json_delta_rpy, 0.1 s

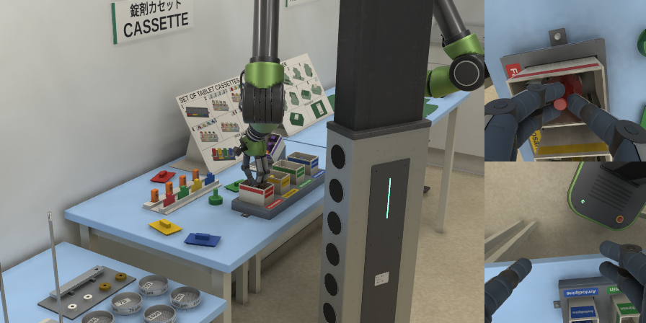R 221 -229 154, 0 1 -100, -49 87 1, 68, tips 0 -43 145, 12 42 147, -12 42 147. L 255 158 88, -9 0 -100, 97 24 -9, 2, tips 0 10 145, 12 -9 146, -12 -11 146. Base. Camera -1414 1069 860, 83 -43 -35, -46 -89 0

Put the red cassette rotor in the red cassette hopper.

{"left": {"position": {"x": 0.0, "y": -0.4, "z": -3.3}, "grip": 0.00}}
